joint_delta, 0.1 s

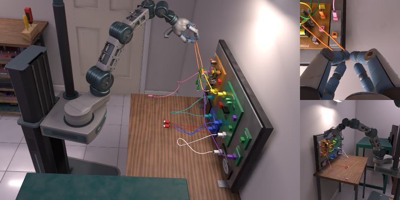R joints -66 7 26 51 53 45 -58, 587 503 446, 78 19 -60, 24 79 56, 20, tips 0 -14 159, 12 0 158, 0 26 158, -25 0 157. Torso joints 581. Base. Camera 528 -918 1068, -9 78 -62, 98 18 9

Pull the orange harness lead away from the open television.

R496500497506503481506496t500503499i495500498m500501500r499500500 B500500500
